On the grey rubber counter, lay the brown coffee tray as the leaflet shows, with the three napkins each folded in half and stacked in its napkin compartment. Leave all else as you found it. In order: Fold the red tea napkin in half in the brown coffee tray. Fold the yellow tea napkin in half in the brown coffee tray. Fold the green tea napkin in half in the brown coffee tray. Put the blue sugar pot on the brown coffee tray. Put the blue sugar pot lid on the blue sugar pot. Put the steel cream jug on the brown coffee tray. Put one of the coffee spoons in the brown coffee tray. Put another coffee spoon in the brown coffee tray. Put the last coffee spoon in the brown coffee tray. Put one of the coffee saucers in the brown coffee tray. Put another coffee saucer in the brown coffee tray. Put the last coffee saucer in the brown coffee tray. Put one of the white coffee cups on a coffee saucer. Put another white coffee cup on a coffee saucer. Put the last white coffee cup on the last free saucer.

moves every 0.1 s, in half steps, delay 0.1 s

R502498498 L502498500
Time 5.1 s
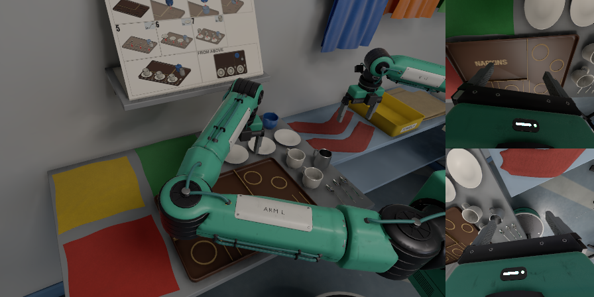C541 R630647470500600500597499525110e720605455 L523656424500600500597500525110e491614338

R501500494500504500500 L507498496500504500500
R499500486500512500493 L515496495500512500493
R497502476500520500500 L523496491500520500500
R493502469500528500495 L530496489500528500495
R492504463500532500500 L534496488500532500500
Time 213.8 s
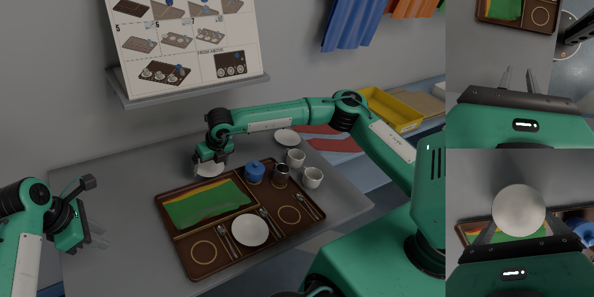C541 R502678427491598515586500551109e599614432 L443656345542588523547501412030e447631246

R502494420500488500500
R502496420500490500500
R501496422498490500500e476492483
R501496420498490500500e475490481
R501498420500488500500
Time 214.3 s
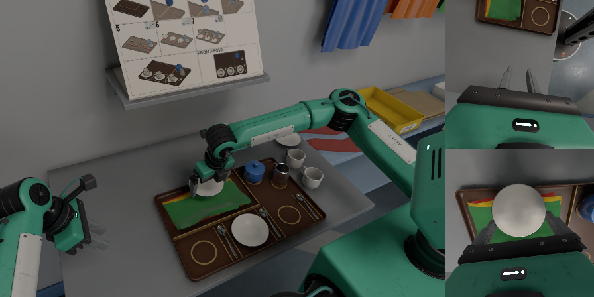C541 R502677406489598514581500559109e595612429 L443656345542588523547501412030e447631246

R501498420500488500500
R499498420500490500500
R501498422500490500500
R503498421500488500500
R503498423500490500500
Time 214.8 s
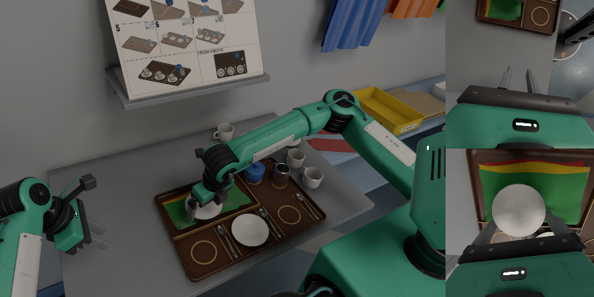C541 R502677385488598513574500567109e588610423 L443656345542588523547501412030e447632246

R504498427500490500500
R507498429498490500500
R509500432498490500500
R512506434500492500500
R513510438500494500500
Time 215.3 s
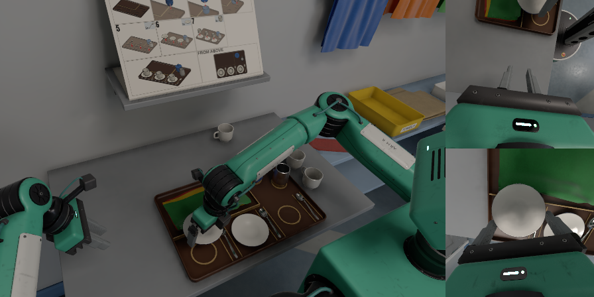C541 R503678367487599511568500574109e581609417 L443656345542588523547501412030e447632247

R510516455500494500500
R506520474
R506520490
R503514497
R502506500
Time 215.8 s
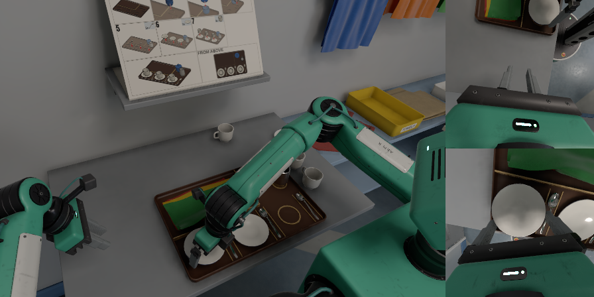C541 R504683357487599511565500576109e577611414 L443656345542588523547501412030e447632247

hold
hold
R502500500
R502504500
R502508500
R502510500
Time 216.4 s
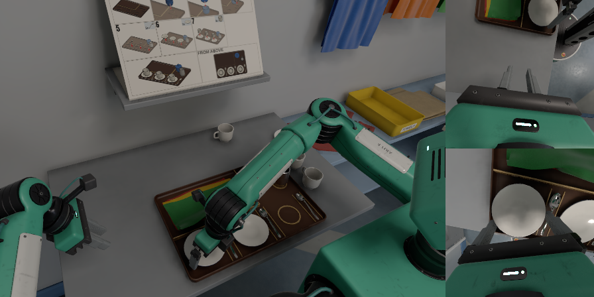C541 R504684357487599511565500576109e577612414 L443656345542588523547501412030e447632247

R502512500
R502512500
R502508500
R502504500
hold
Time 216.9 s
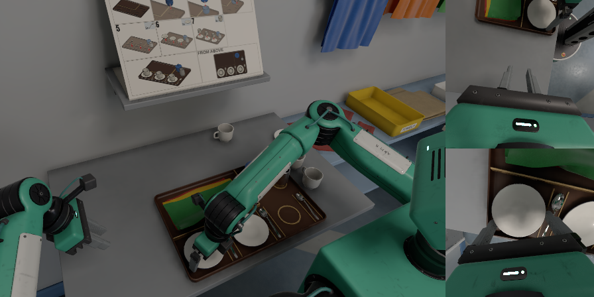C541 R504688357487599511565500576109e576613414 L443656345542588523547501412030e447632247

hold
hold
R502498500500500502510
hold
hold
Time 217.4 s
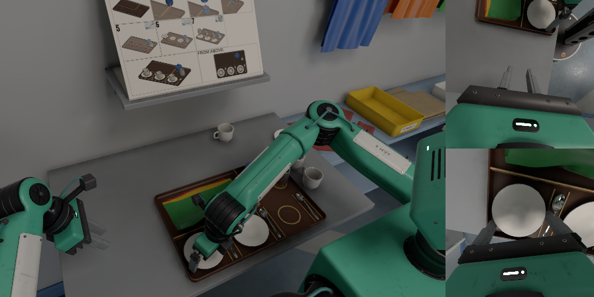C541 R504688357487598511565500576110e576614414 L443656345542588523547501412030e447632247

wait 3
R505498497
hold
R507494494
R507488494
R507480496
R505474497
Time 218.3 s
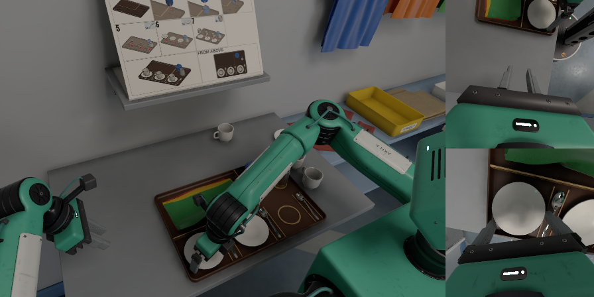C541 R505687356487598511565500576110e577613414 L443656345542588523547501412030e447632247

R504474499
R502478500
R502486500
hold
hold
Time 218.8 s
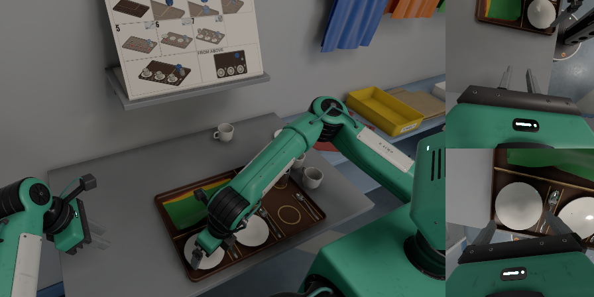C541 R505682356487598511565500576110e577610414 L443656345542588523547501412030e447632247

hold
R508484510500502500500
R516470525500504500500
R524456542500506500500
R530454551500508500500
R534458560500508500500
